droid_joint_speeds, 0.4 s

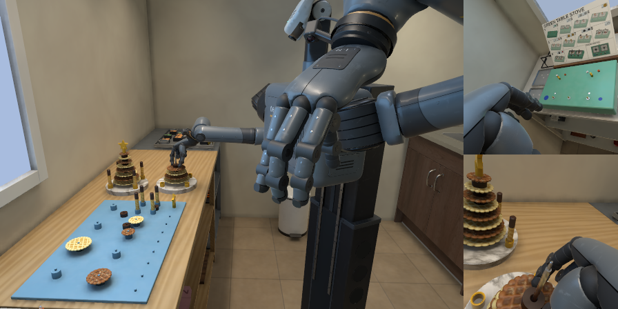R joints -43 36 37 114 37 -57 59, 282 -665 112, 31 15 -94, 34 -94 -4, 18, tips 17 22 123, 25 67 125, 6 45 63, -14 43 57. L joints 80 139 -62 114 -71 72 -160, 393 441 476, 0 0 -100, -94 -34 0, 96, tips 17 13 122, 29 -106 123, 6 -107 125, -18 -107 121. Torso joints 740. Base. Camera 599 706 596, -38 -87 -30, -92 40 1

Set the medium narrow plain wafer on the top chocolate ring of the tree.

[-0.08, 0.11, 0.23, 0.18, 0.22, -0.22, -0.01, 0.44, 0.001, -0.055, 0.000, 0.005, 0.057, -0.002, 0.000, 0.000, 0.019, 0.000, -0.004, 0.017, 0.00, 0.00, 0.00, 0.00, 0.00, 0.00, 0.00, 0.00, 0.000, 0.000, 0.000, 0.000, 0.000, 0.000, 0.000, 0.000, 0.000, 0.000, 0.000, 0.000, 0.000, 0.000, 0.000, 0.000]
